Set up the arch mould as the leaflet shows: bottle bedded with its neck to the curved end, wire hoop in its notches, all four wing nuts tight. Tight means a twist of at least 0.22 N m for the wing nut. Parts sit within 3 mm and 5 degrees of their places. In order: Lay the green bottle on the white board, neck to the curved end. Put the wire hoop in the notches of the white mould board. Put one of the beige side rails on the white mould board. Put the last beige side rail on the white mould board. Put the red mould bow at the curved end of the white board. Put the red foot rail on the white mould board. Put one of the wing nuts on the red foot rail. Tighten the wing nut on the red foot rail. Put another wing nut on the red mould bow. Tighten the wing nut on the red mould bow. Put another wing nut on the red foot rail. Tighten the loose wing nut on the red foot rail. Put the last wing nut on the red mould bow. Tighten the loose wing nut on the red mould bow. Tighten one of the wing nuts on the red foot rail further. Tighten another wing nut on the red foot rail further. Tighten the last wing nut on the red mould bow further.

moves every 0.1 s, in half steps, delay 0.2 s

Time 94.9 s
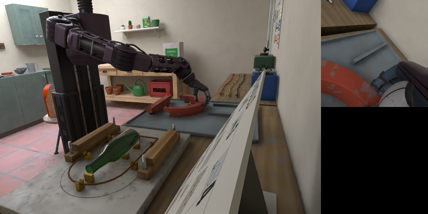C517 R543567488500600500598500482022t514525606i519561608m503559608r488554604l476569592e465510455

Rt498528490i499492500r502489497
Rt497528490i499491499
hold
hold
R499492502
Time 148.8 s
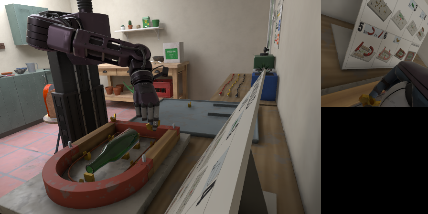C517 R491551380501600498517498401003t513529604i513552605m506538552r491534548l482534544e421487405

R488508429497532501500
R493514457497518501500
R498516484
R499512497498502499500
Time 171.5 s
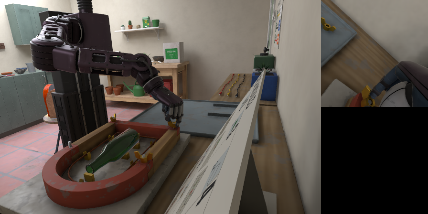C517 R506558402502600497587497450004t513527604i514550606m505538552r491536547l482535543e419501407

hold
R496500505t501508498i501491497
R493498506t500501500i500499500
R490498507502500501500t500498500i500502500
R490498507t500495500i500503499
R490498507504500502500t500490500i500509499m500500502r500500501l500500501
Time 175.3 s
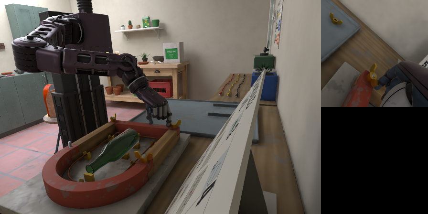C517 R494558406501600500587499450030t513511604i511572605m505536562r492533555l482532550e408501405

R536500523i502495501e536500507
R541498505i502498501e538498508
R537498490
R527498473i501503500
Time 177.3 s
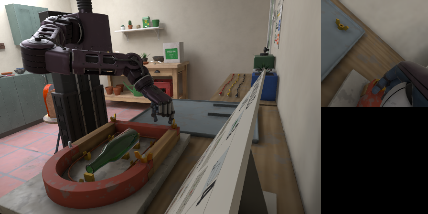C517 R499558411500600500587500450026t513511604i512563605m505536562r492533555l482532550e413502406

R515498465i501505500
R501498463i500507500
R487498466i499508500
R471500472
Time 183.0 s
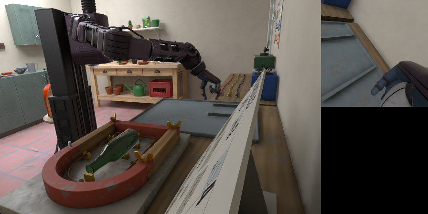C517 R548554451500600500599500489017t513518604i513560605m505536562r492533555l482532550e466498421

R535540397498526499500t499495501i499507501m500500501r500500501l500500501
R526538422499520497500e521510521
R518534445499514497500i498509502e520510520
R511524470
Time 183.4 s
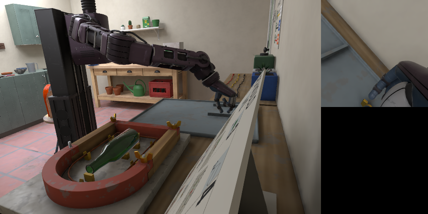C517 R556561430499600500596501471008t513524603i514553604m505536561r492534554l482533549e468501423

R504516491498504499500
R500506500t500499500
hold
hold
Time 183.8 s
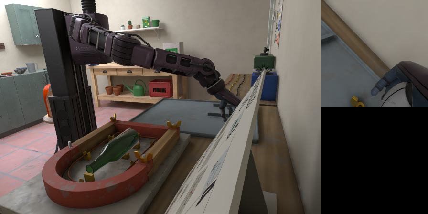C517 R558566424500600500594500467016t512520604i512559605m506536562r492534555l482533550e471502427

hold
R498506504
R498512504
R499524502
R499530502500502500500
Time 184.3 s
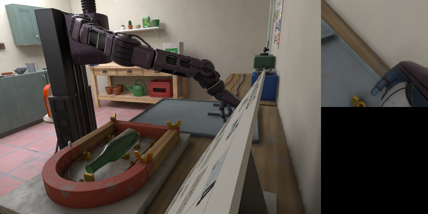C517 R558568424500600500594500466016t512519604i512559605m506536562r492534555l482533550e471503427

R499528502
R499520502
R499510502
R497502501
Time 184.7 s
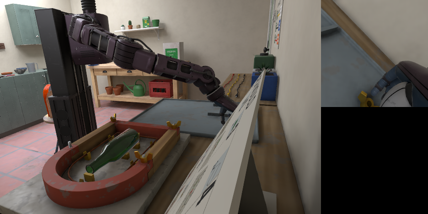C517 R558573424500600500594500466016t512519604i512559605m506536562r492534555l482533550e472505429

hold
hold
hold
Rt500505500i500495500
hold
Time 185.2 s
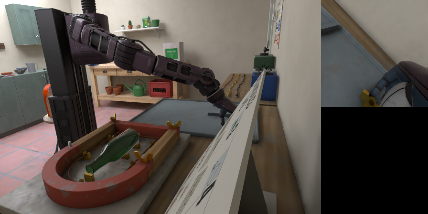C517 R558574424500600500594500466016t512519604i512559605m506536562r492534555l482533550e472506430

Ri500495500
Rt500504500i500495500
Rt500503500i500495500
Rt500503500i500495500
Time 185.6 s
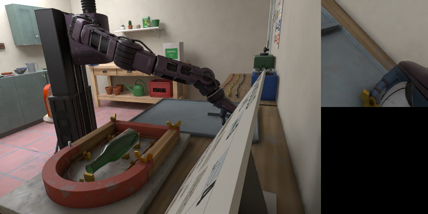C517 R558573424500600500594500466009t512524604i513555605m506536562r492534555l482533550e472506430

Rt500501499i500497499
Rt501507498i501492497m500500499r500500499l501500499
Rt501513496i502488495m500500497r500500497l501500498
Rt501515495i502487495
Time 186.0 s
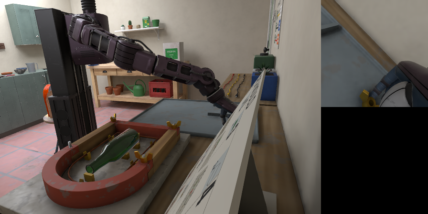C517 R558573424500600500594500466007t512525604i513552606m506536562r492534555l482533550e472506430

Rt502513496i502490496m500500497l500500498
Rt501508498i501494498m500500497r500500498l500500498
Rt501505499i501496499r500500498
Rm500500497r500500498l500500498
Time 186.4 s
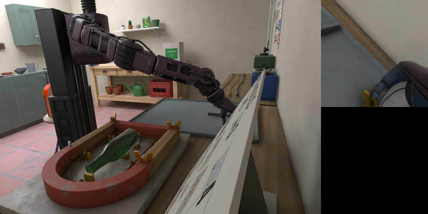C517 R558573424500600500594500466004t513526604i513551605m506537559r492534553l482533548e472506430

Rr500500498
Ri500494499r500501498l500501498
R498494504
R498486504
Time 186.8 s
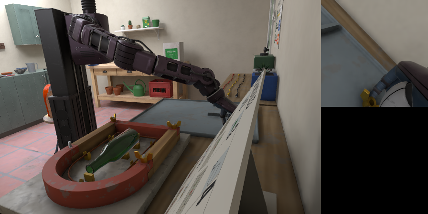C517 R558573424500600500594500466005t513526604i513551605m506537556r492534550l482533545e472506430

R494474504500498500500
R487460505
R467450514500492500500t500507499i501493498
R442448522501488498500
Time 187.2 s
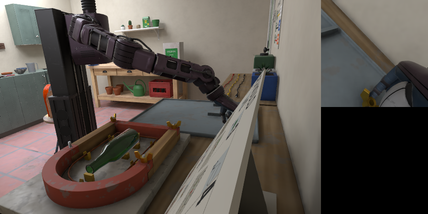C517 R558571425500600500594500466005t513526604i513551606m506537555r492535549l482534544e472505429

R415452534499480497500t500508498i501492497m500501499r500501499
R390456545501476498500t501510497i502490497l500501499
R374460551500472500500t501511496i502489496m500501498r500501498
R368462555500470500500t501512496i502488496e397460445
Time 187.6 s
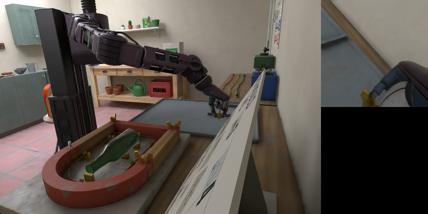C517 R543560430502600499597498477005t513526604i513551605m506537554r492536549l482534544e457499415

R366464554500470500500t501513496i502486495l500500499e401458456
R366464554502470501500t501514496i502485495e403452463
R374466551502472501500
R389468547503474499500t501514495
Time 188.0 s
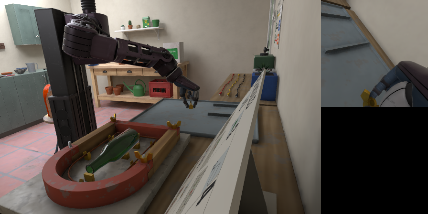C517 R521554438503600499600497494004t513527604i513550605m506538553r492536547l482535543e443493408

R413476538502480501500
R439484528502486501500
R467492516501492503500
R485496509
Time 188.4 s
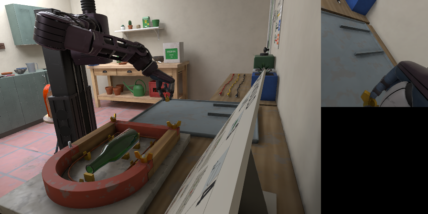C517 R502548446504600500600496509004t513527604i513550605m506538553r492536547l482535543e427486403

Rt501509497i502490496
Rt501505499i501493498
Rm500500501r500500501l500500501
Ri501494498
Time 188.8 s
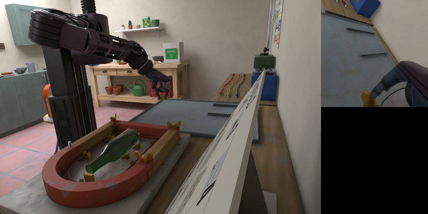C517 R499547447503600501599497511005t513527604i513550605m506538553r492536547l482535543e424485403

Rt501507498
R502500501
R502502501
hold
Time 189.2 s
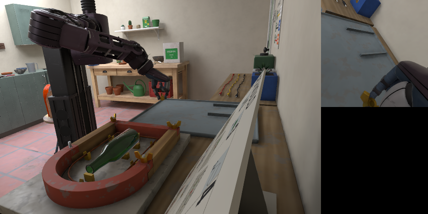C517 R499547447503600501599497511005t513526604i513550605m506538554r492536548l481535544e424485403

hold
hold
B500500499
B500497492
B499491480
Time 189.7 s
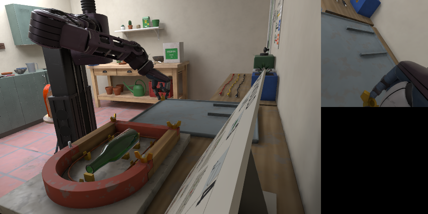C517 R499548447503600501599497511005t513527604i513551605m506538554r492536548l481535544e424485403

B498484464
B497477450
B496472439
B495469431
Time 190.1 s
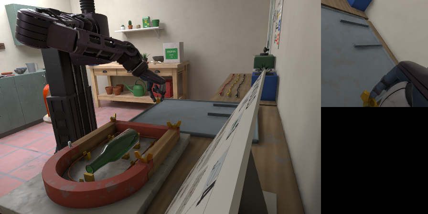C517 R493548436503600500600497504005t513527604i513551605m506538554r492536548l481535544e417485399

B494467426
B494466424
B495467425
R501498503498500499500 B495470430
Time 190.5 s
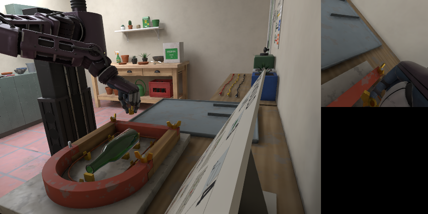C517 R466548404503600500598497481005t513527604i513551605m506538554r492536548l481535544e382485384

B496473438
R502498505 B497477449
B498483461
B498490477
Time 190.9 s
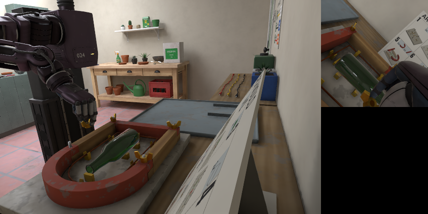C517 R443548385503600499594496465005t513527604i513551605m506538554r492536548l481535544e360485380

hold
hold
hold
hold
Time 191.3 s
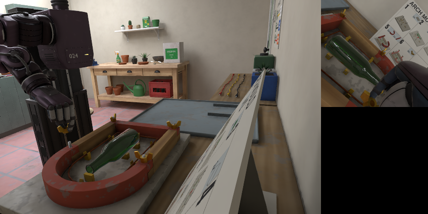C517 R434548380503600498591496460005t513527604i513551605m506538554r492536548l481535544e348485379

hold
hold
hold
R501504503
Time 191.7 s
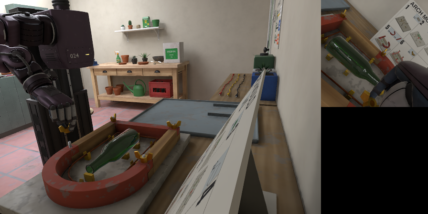C517 R435548380503600498591496460005t513527604i513551605m506538554r492536548l481535544e348485379

R501510503
R499518502
R500520500500502500500
R500518500
R499514502500502500500
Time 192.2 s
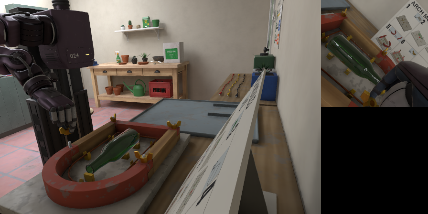C517 R434549380503600498591496460005t513527604i513551605m506538554r492536548l481535544e348485379

R501508503
hold
hold
hold
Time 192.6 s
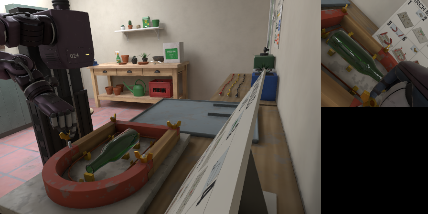C517 R434553380503600498591496459005t513527604i513551605m506538554r492536548l481535544e349486379

hold
R501500503502500501500
R501504503
R501508503502500501500
R501510503
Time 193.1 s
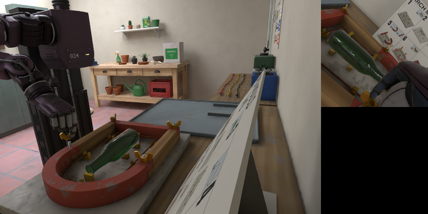C517 R434553380503600499591497458005t513527604i513551605m506538554r492536548l481535544e349486379

R501510503
R501510503
R502512501
R502512501
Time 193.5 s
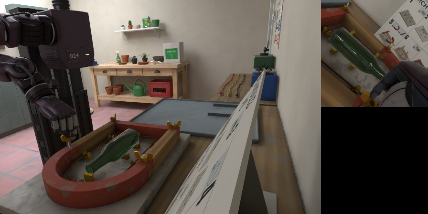C517 R434555380503600500591497459005t513527604i513551605m506538554r492536548l481535544e350487378

R502510501
R501510503
R501510503
R501510503
